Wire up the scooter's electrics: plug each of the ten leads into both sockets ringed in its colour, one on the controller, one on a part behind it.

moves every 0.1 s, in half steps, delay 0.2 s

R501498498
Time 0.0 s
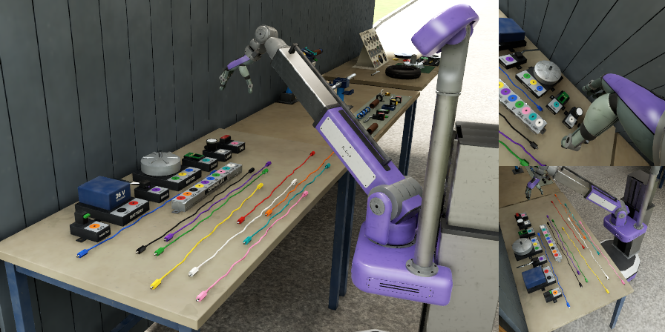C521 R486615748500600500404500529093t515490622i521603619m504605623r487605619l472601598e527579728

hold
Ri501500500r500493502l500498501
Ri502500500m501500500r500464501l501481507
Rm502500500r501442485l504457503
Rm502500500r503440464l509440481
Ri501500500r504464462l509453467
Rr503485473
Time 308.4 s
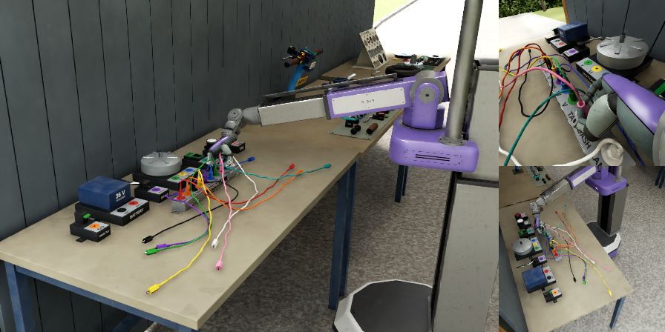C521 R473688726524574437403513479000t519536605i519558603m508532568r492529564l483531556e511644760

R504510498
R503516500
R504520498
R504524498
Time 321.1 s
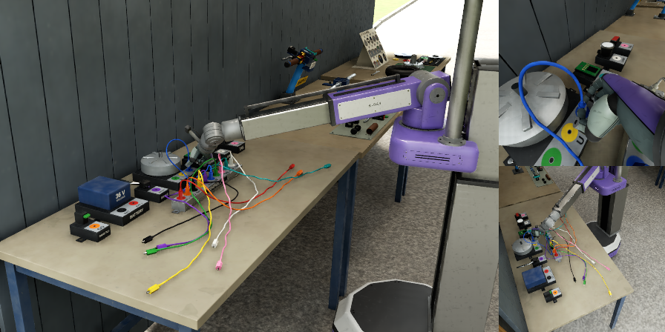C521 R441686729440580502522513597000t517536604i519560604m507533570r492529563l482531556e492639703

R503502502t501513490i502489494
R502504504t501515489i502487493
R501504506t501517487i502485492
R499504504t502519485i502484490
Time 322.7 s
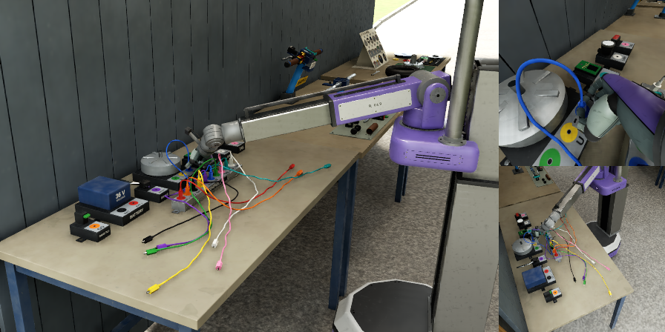C521 R441688729440580503522513597000t519537604i519559603m507533570r492529563l482531556e492641703

R497520500t503526479i506476480
hold
hold
R498510499
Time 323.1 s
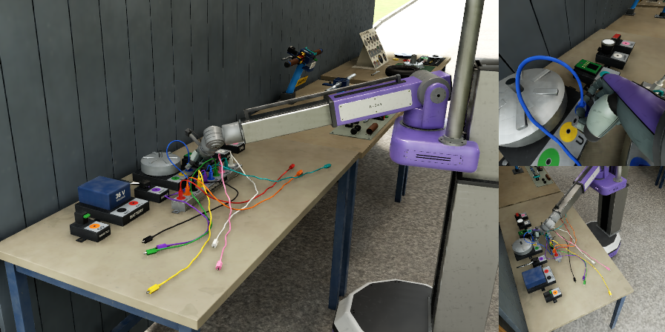C521 R441689729440580503521513597000t519536604i519559603m507533570r492529563l482531556e492643703

R500502500
R500494500500500500500
R502486501
hold
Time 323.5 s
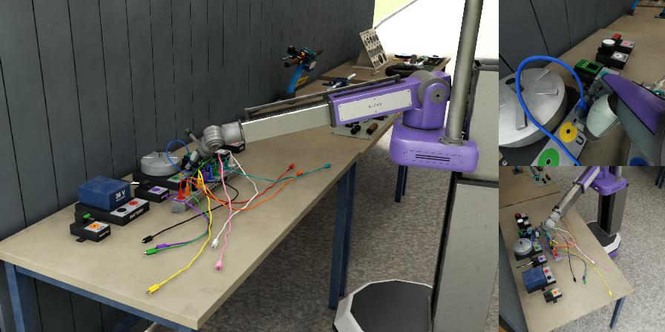C521 R441689729440580502522513597000t519536605i519559603m507533570r492529563l482531556e492642703

R503488500
hold
R503490500
R503492500t503522485i505480485
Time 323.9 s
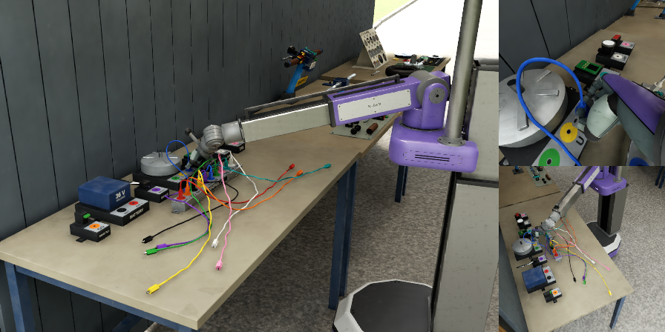C521 R441689729440580503521513597000t518537605i519559603m507533570r492529563l482531556e493641703

R503500500t501508495i502493496
R503506500t500499500i500501500r500500499l500500499
R502506501r500500499l500500499
R502504501i499501500r500500501l500500501
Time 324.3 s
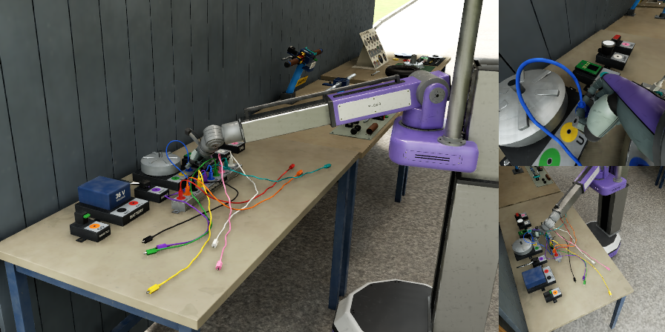C521 R441689729440580503521513597000t518536605i520559604m507533570r492529563l482531556e493641703

R506498502t500499499r500500501l500500501
R513486500t500497500i499502500
R520460497t500493499i499506501m500500504r500500503l500500502
R528428494500498497500t499491499i499509501m500501507l501499506
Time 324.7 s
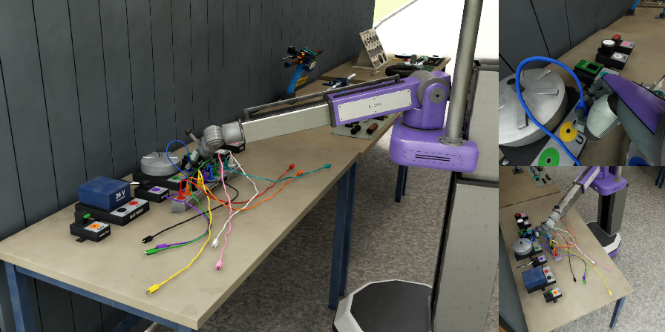C521 R441689729440580503521513597000t518534605i519561604m507533570r492529564l482531556e493642703

R535400494495496481500t499495499i499506501m500502512r499501509l501501510
R538388494490496460500l500501505
R532404494487494445500m499503508l500501503
R525430497483492437500i500499500m500501504r500501503l500501502
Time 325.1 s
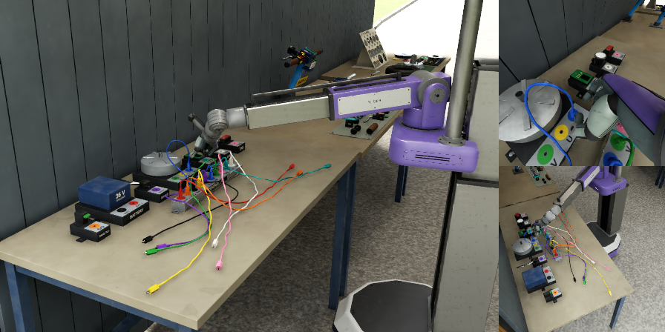C521 R448673728448585500521513597011t517526604i517569605m507534579r492529571l482531563e496629702

R517462498484492442500m500501503r500501503l500501503
R508482499488492453500m500501503r500501503
R504494498494496472500r500501503l500501505
hold
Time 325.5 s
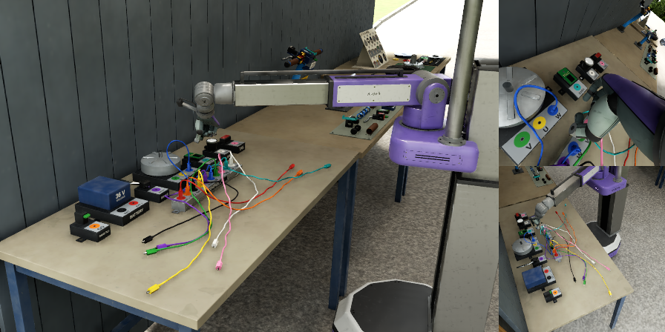C521 R453661727486598490521513597011t517526604i517569605m507535585r491530576l482532566e485609706

R503498502
hold
hold
hold
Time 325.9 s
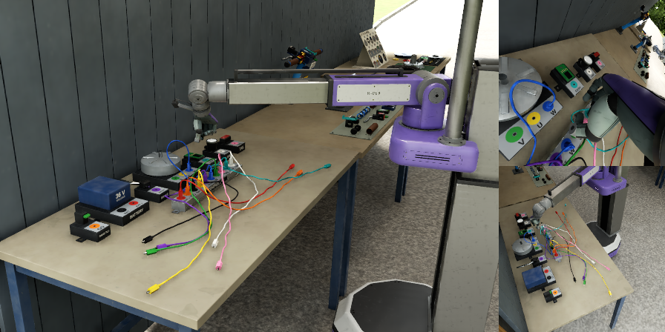C521 R454661727494599488521513597011t517526604i517569605m506536587r491531579l482532570e480607706

B500502500
B500508500
B500517500
B500526500
B501534500
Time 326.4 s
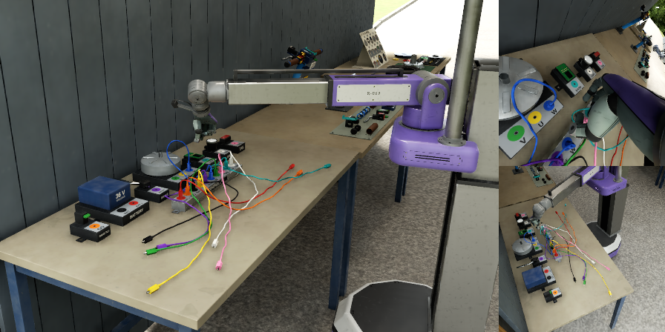C521 R453661725494599488521513597011t517526604i517569605m506536587r491531579l482532570e480608705

B501542499
B501549499
B500556499
B500561500
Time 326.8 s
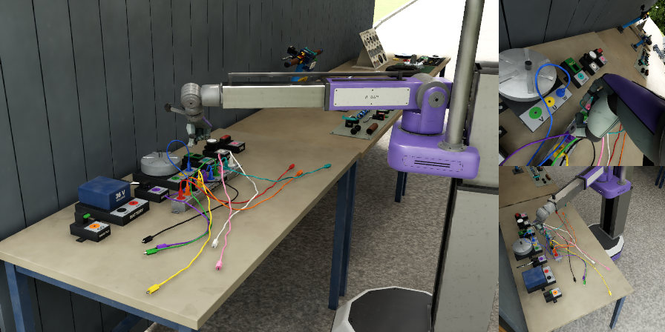C521 R448661710494599488522513597011t517526604i517569605m506536587r491531579l482532570e475608692

B500565500
B501568499
B501569499
B501571499
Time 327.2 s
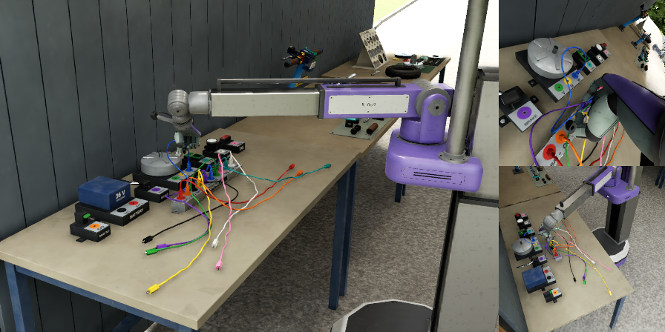C521 R440661685494599488522513597011t517526604i517569605m506536587r491531579l482532570e468607668

B501570500
B501571499
B501567499
B500564499
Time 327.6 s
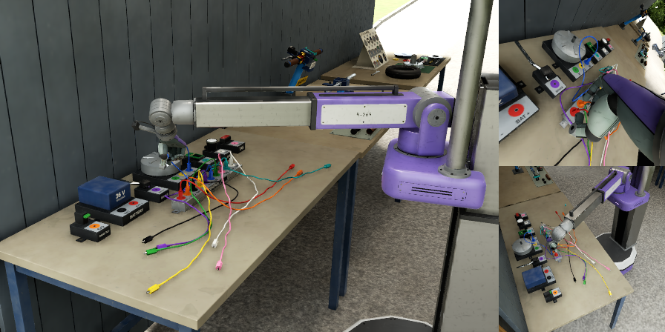C521 R431661656494599488522513597011t517526604i517569605m506536587r491531579l482532570e458608640

R503498500 B500557500
B501553500
B501546500
B500539500
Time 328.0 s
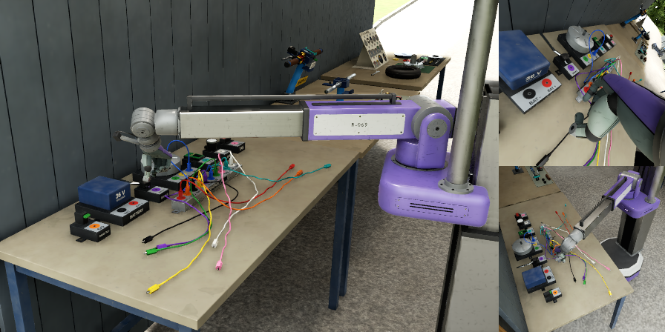C521 R423661632494599488522513597011t517526604i517569605m506536587r491531579l482532570e450607614

B500530500
B500522499
B500514499
hold
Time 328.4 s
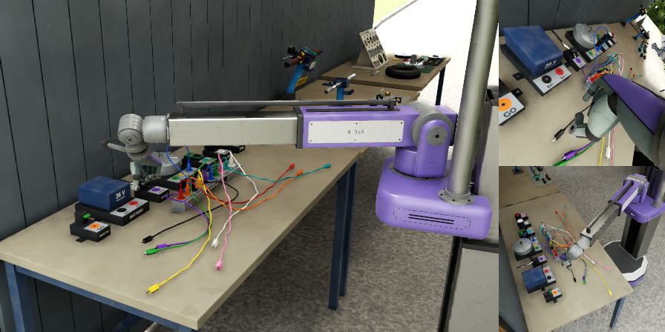C521 R418661617494599488522513597011t517526604i517569605m506536587r491531579l482532570e445607598

hold
hold
hold
hold
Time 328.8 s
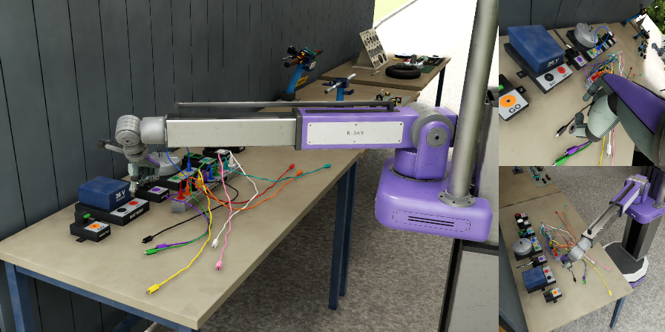C521 R418661616494599488522513597011t517526604i517569605m506536587r491531579l482532570e444607595

hold
hold
R506498505
R511498509
R519500515
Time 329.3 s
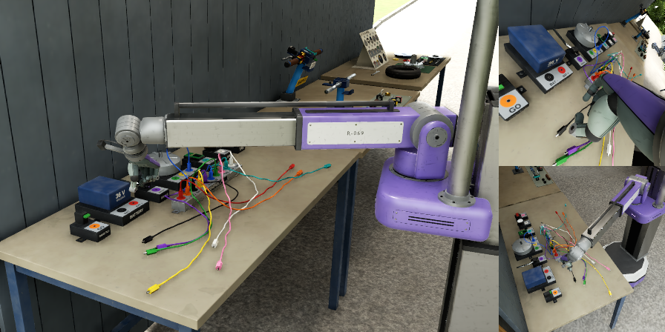C521 R418661615494599488522513597011t517526604i517569605m506536587r491531579l482532570e444608595

R526500522
R537500531
R546502538
R556504545
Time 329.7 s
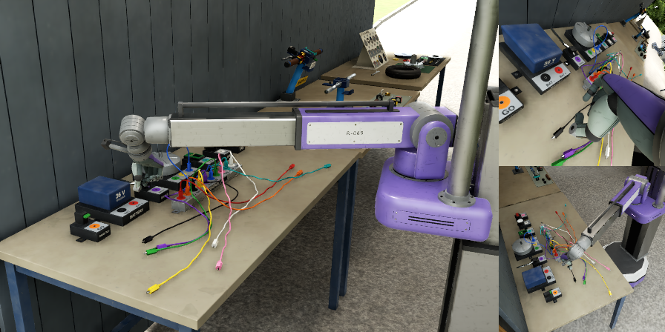C521 R421662618494599488522513597011t517526604i517569605m506536587r491531579l482532570e447608598

R563504553
R572506560
R579506568
R590508577
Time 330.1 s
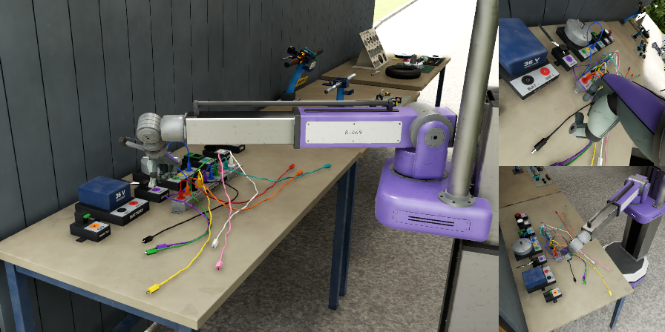C521 R431663628494599488522513597011t517526604i517569605m506536587r491531579l482532570e458609606

R598508583
R606510589501500498500
R606510592501498498500
R606512592504496495500
